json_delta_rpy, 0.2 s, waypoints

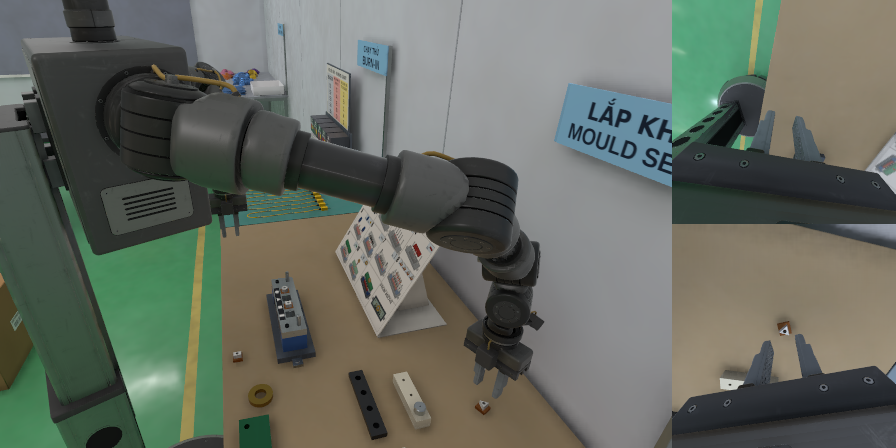R 525 -490 72, -1 0 -100, 3 -100 0, 31. L 320 273 144, 0 0 -100, 94 -35 0, 26. Base. Camera -53 -774 728, 52 72 -46, 81 -59 0

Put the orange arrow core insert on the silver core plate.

{"right": {"position": {"x": -0.9, "y": 1.0, "z": -14.2}, "rotation": {"roll": -0.2, "pitch": -0.3, "yaw": -0.1}}, "left": {"position": {"x": -0.5, "y": -0.1, "z": 0.2}, "rotation": {"roll": 0.6, "pitch": 0.2, "yaw": -0.4}}}
